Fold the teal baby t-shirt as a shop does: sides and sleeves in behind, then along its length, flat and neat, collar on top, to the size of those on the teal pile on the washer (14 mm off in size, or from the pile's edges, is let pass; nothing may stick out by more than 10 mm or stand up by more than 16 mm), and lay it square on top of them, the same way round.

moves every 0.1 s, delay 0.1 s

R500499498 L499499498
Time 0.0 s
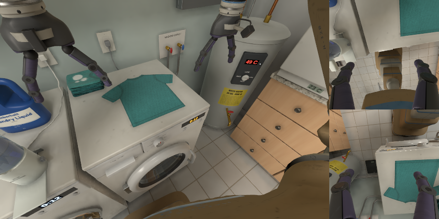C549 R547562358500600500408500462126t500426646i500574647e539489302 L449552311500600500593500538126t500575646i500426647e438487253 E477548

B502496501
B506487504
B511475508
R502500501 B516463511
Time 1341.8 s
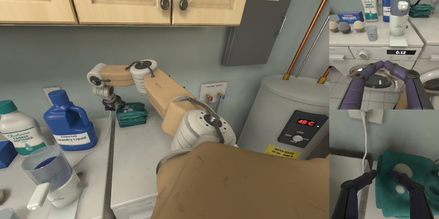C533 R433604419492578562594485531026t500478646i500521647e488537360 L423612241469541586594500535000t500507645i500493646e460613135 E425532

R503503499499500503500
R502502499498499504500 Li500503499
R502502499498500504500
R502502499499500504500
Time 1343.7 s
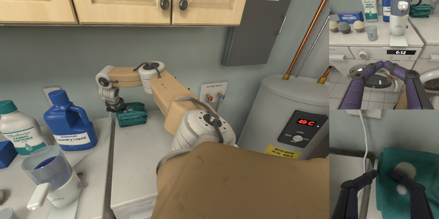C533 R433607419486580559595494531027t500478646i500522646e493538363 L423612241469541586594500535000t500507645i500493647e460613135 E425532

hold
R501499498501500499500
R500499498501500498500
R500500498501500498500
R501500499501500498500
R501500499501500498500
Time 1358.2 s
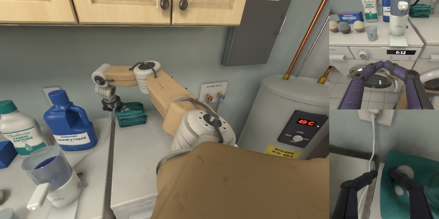C533 R429604420483579559592491538026t500478646i500521647e490537361 L423612241469541586594500535000t500507645i500493646e460613135 E425532

R504492499
R503491499t500498500i500502500
R503491499500500501500
R503491499499500502500t500498500i500502500
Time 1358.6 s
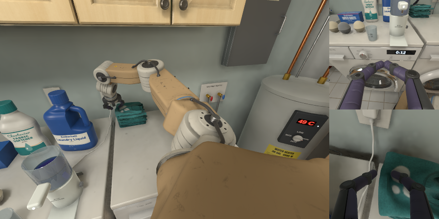C533 R430602420482579558592493538030t500476646i500523647e493536362 L423612241469541586594500535000t500507645i500493646e460613135 E425532

R503491500499500502500
R503492500
R502495499500500501500
hold
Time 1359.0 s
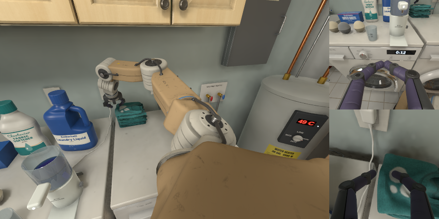C533 R431599420480579557592496538033t500475646i500524647e495536363 L423612241469541586594500535000t500507645i500493646e460613135 E425532

hold
R507494498497505504500
R512491498494510508500t500499500i500501500
R514490499493512510500
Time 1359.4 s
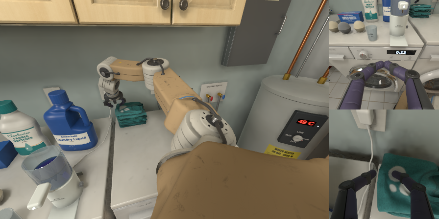C533 R432598420480580556594500534033t500475646i500524647e496536363 L423612241469541586594500535000t500507645i500493646e460613135 E425532

R514491499493511510500
R513492499493511509500
R514492499493512510500
R513492499493511510500
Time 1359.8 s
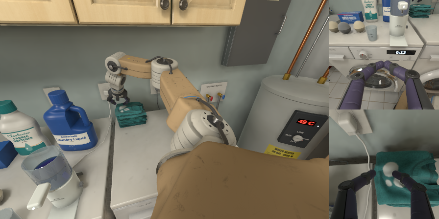C533 R437596420477583552597517517034t500474646i500525647e502535365 L423612241469541586594500535000t500507645i500493646e460613135 E425532

R513492499493511510500
R512493499493512510500
R511493499493512510500t500499500i500501499
R511494499493511509500
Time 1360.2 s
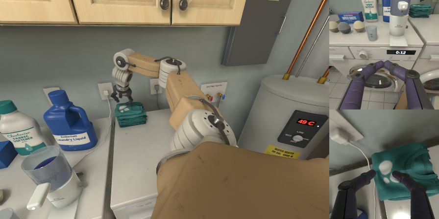C533 R442593420472584547594534496035t500474646i500525647e510537366 L422612241469541586594500535000t500507645i500493646e460613135 E425532

R511495499493511509500i500501500
R510495499493511510500
R510495499493511510500t500499500i500501500
R510496499493511510500
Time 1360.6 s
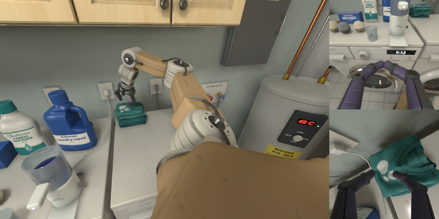C533 R446592420468584544588544479036t500473646i500526647e515538367 L422612241469541586594500535000t500507645i500493646e460613135 E425532

R509497499493511510500
R508498499492511509500
R507498499491511508500
R507498500489510508500
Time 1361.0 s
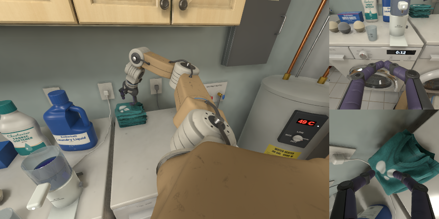C533 R449591420464584540576552461038t500473646i500527646e520540367 L422612241469541586594500535000t500507645i500493646e460613135 E425532

R508499500489510508500
R508499500489510508500
R507499499489509507500t500499500i500501500
R507499499489509507500
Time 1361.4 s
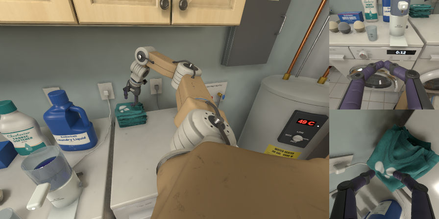C533 R452592420459586531561552440038t500472646i500527646e522540367 L422612241469541586594500535000t500507645i500493646e460613135 E425532

R507500500489510508500
R507500500489510508500
R507500500489509508500
R506501499489510508500
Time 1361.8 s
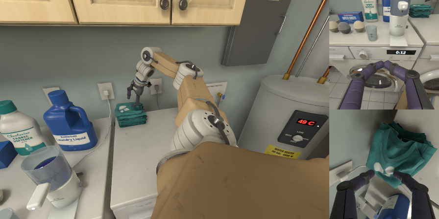C533 R454592420454585525548548427039t500472646i500528646e524541367 L422612241469541586594500535000t500507645i500493646e460613135 E425532

R506501499489510507500
R506501500489510507500
R505502500489510508500t500499500i500501500
R505503499490509508500
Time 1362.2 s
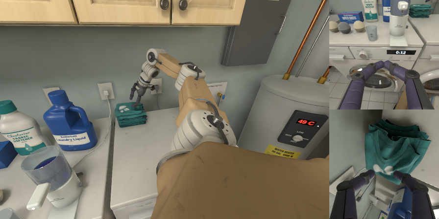C533 R456594421448583518532539414039t500472646i500528646e526542367 L422612241469541586594500535000t500507645i500493646e460613135 E425532

R505503499489509508500
R505503499489510508500 Li500503498
R504504499489510507500
R504504499490509507500 Li500503499
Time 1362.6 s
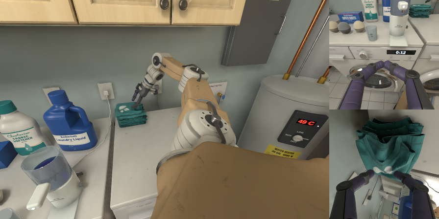C533 R457596421441579514515528405041t500471646i500528646e529544367 L422612241469541586594500535000t500507645i500493646e460613135 E425532

R503504499490509507500
R502502499494506505500
hold
R501498498500500501500
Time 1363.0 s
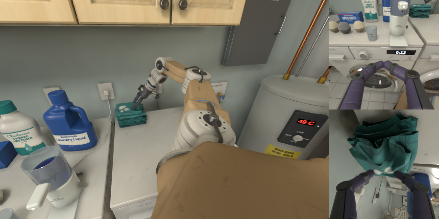C533 R458598421436576511503517402041t500471646i500528646e531545366 L422612241469541586594500535000t500507645i500493646e460613135 E425532

hold
hold
hold
R501500499501499500500
R500503499502499500500
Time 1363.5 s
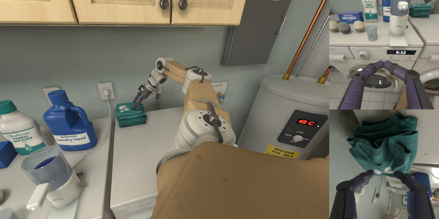C533 R458598421435575511503517402041t500471646i500528646e532545366 L422612241469541586594500535000t500507645i500493646e460613135 E425532

R500504499502499500500
R500504499502499500500i500501500
R501504499503499500500
R501504498503499500500
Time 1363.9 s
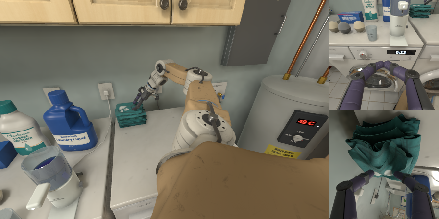C533 R458600421435575512505521402042t500471646i500529646e533546366 L422612241469541586594500535000t500507645i500493646e460613135 E425532

R500504498503499501500
R500504498502499501500
R500504498502499500500
R501504498503499500500
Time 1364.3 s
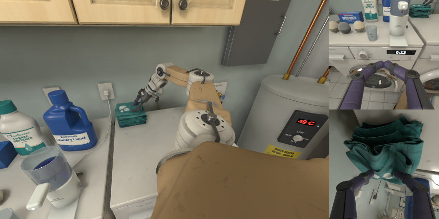C533 R457603421435574514506524403042t500471646i500529646e535547366 L422612241469541586594500535000t500507645i500493646e460613135 E425532

R501503499
R501501499498500500500 Li500504498
R500500499495500500500
R500500500494501500500
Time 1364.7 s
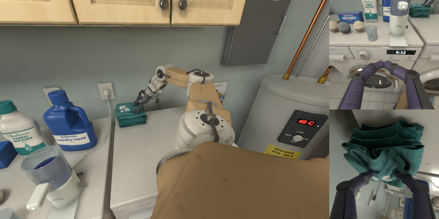C533 R457604421435575513507523403042t500471646i500529646e535547366 L422612241469541586594500535000t500507645i500493646e460613135 E425532

R501500499494501500500
R501499499494501499500
R500499499494501499500
R500499499495501500500
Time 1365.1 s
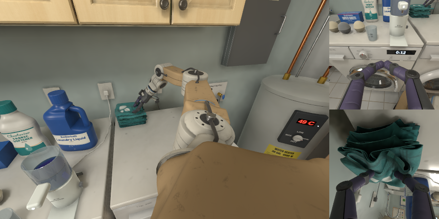C533 R457605421435576507506513401042t500471646i500529646e528546367 L422612241469541586594500535000t500507645i500493646e460613135 E425532

R501500499495500500500i500499500
R501500499494500499500e477494501
R500499499495501499500
Li500503499
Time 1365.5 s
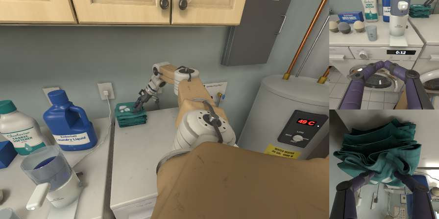C533 R457605421436576501505506400041t500471646i500528646e523544367 L422612241468541586594500535000t500507645i500493646e460612135 E425532

R501499498
hold
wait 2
R501498498
R502498498
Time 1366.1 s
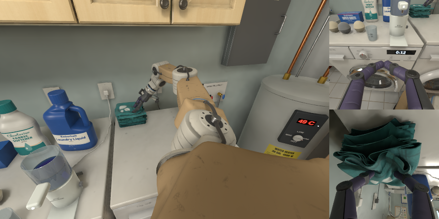C533 R457605421436577501505505400041t500471646i500528646e521544367 L422611241469541586594500535000t500507645i500493646e459612135 E425532

R503498498
R503498499i500501500
R503498499
R503498499
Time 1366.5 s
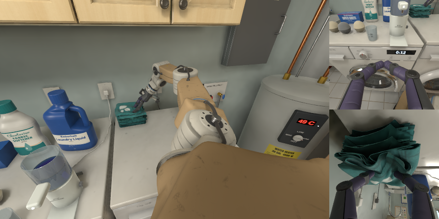C533 R458605421436577501505505400041t500471646i500529646e521544367 L422611241469541586594500535000t500507645i500493646e459612135 E425532

R503499499
R503499499
R503498499
R503498499t500499500
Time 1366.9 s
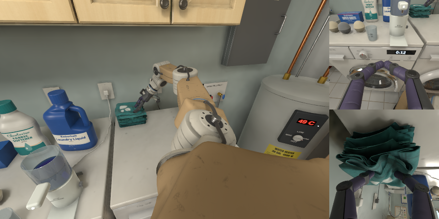C533 R459605422436577501505505400042t500471646i500529646e521544367 L422611241469541586594500535000t500507645i500493646e459612135 E425532

R503498499
R503498499
hold
R502498498
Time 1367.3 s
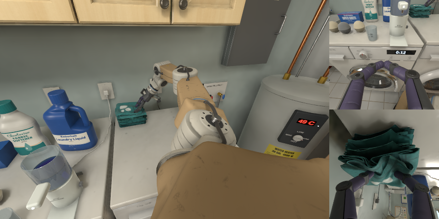C533 R460605422436577501504505400042t500470646i500529646e521544367 L422611241469541586594500535000t500507645i500493646e459612135 E425532

R502498498
hold
hold
R501494499500501501500
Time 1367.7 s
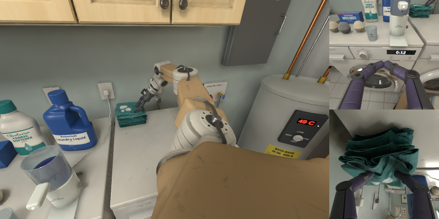C533 R460605422436577501505505400043t500470646i500529646e522544367 L422611241469541586594500535000t500507645i500493646e459612135 E425532

R502490499
R502489499
R501490498501500500500
R501490498
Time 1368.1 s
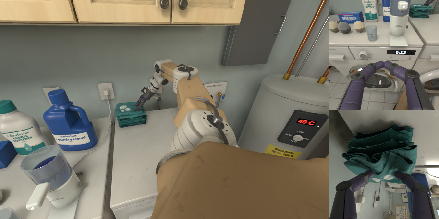C533 R461603422435576502504505400043t500470646i500529646e522543367 L422611241469541586594500535000t500507645i500493646e459612135 E425532

R502491498
R502492499
R501493498
R501494498501500500500
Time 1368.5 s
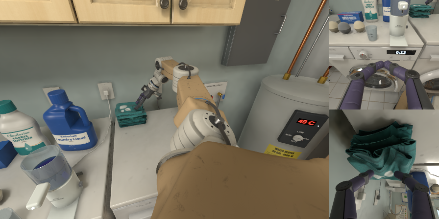C533 R461599422435576502504506400043t500470646i500529646e521541367 L422611241469541586594500535000t500507645i500493646e459612135 E425532

Rt500497500i500503500
R503497499500499500500
R503498499500498500500t500496500i500505500 Li500504498
R503498500500498500500e481497501
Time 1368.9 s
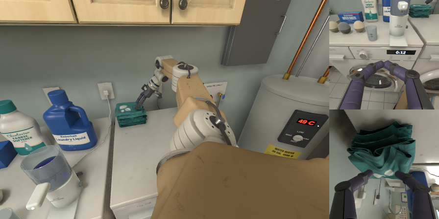C533 R461599423435576502504506400047t500467646i500531646e520541367 L422611241469541586594500535000t500507645i500493646e459612135 E425532

R504498501t500496500i500504500e480497498
R505498502500499500500i500503500 Li500504499
R506497503t500496500i500504500
R507497503500498500500
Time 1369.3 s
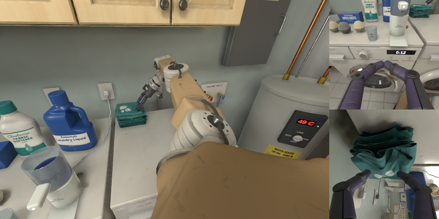C533 R463599424435576500507506400057t500463646i500536646e513541367 L422612241469541586594500535000t500507645i500493646e460613135 E425532

R507497503t500496500i500505500
R507498504500499500500
R507498503500499500500
R505498501t500499500
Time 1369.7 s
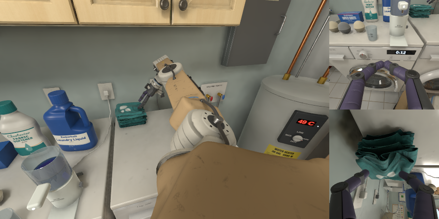C533 R466599426435576498509506401065t500459646i500540646e510541367 L422612241469541586594500535000t500507645i500494647e460613135 E425532

hold
hold
hold
R501499498t500499500i500501500
R501499498500501501500t500498500 Li500503498
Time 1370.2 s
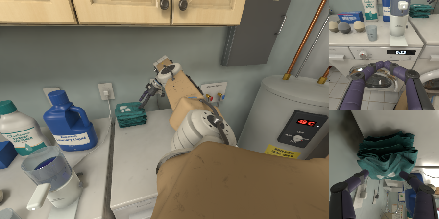C533 R466599426435576498509506401065t500459646i500541646e511541367 L422612241469541586594500535000t500507645i500494647e460613135 E425532

R501499498500502501500
R501499497499503501500i500502500
R501500497499503501500t500499500
R501500498499503502500t500499500
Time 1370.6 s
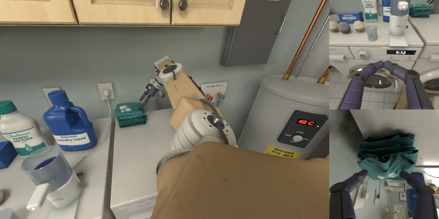C533 R466600426434575500507505400068t500457646i500542646e512542367 L422612241469541586594500535000t500507645i500493646e460613135 E425532

R501500498499503502500
R501500498499503501500t500499500i500502500
R501501498499503501500t500499500
R501502498
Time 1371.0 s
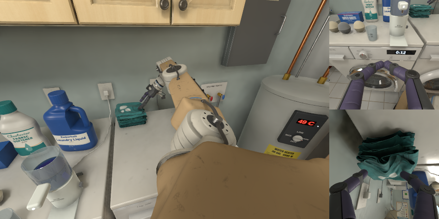C533 R466601427433574501502503400071t500456646i500544646e515542367 L422612241469541586594500535000t500507645i500493646e460613135 E425532

R501502498499502501500
R501502498
R501504498
R501506498
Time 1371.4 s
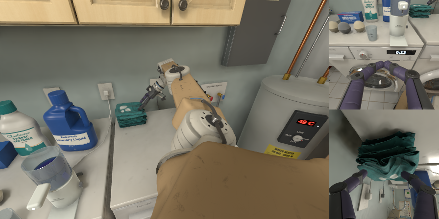C533 R466602427432573502499502400072t500456646i500544646e516544367 L422612241469541586594500535000t500507645i500493646e460613135 E425532

R501507498
R501507498t500499500
R502504498
hold
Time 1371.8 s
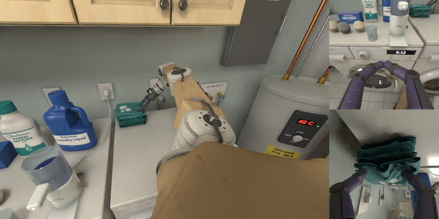C533 R466606427432573502500502400072t500455646i500544646e518545367 L422612241469541586594500535000t500507645i500493646e460613135 E425532

R503498498
hold
R503498499
R503498499
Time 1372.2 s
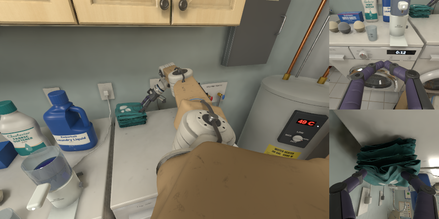C533 R467606427432573502499502400073t500455646i500544646e519545367 L422612241469541586594500535000t500507645i500493646e460613135 E425532

hold
R503498498
R503498498
R503498498500499500500
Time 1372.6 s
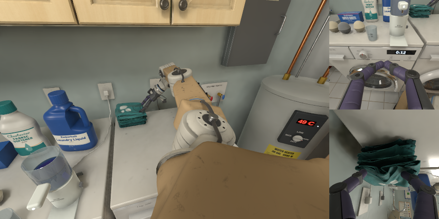C533 R468606427432573502499502400073t500455646i500544646e518545367 L422612241469541586594500535000t500507645i500493646e460613135 E425532

R503497499
hold
R503498498 Li500504499
R503498498
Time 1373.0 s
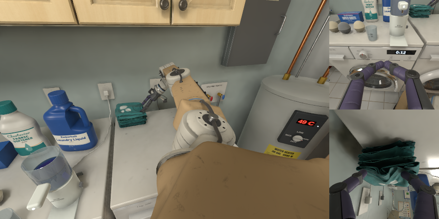C533 R469606427432573501500502400073t500455646i500544646e517545367 L422612241469541586594500535000t500507645i500493646e460613135 E425532

R503495498501500500500
R501492498502500500500
R501490497502500501500
R501490497502500501500
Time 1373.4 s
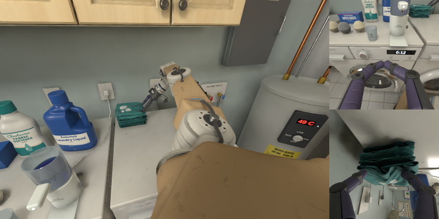C533 R469605427432573503500504400073t500455646i500544646e519544367 L422612241469541586594500535000t500507645i500493646e460613135 E425532

R501491497502500500500
R501490497502501500500
R501491497502501500500
R502490497502500500500
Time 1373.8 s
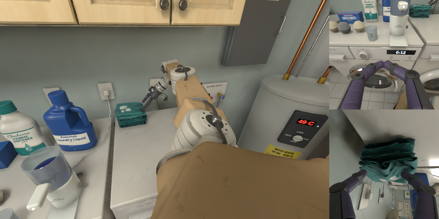C533 R470602427431573505499507400073t500455646i500544646e522543367 L422612241469541586594500535000t500507645i500493646e460613135 E425532

R502490497502500500500
R501491497502500500500
R501494497
hold
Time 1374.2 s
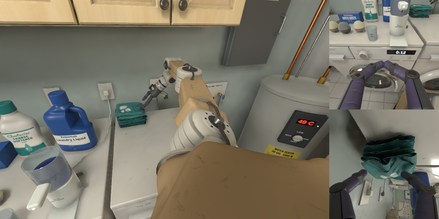C533 R470599427432573507499509400073t500455646i500544646e525543367 L422612241469541586594500535000t500507645i500493646e460613135 E425532

hold
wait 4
R500498497
hold
R501498498
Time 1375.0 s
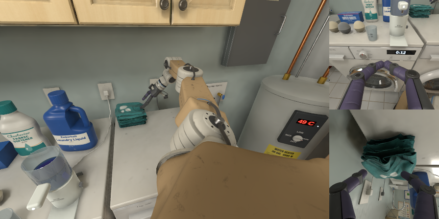C533 R470599427432573507500509400073t500455646i500544646e525543367 L422612241469541586594500535000t500507645i500493646e460613135 E425532

hold
R500498498
R498499498499501500500
R497500498
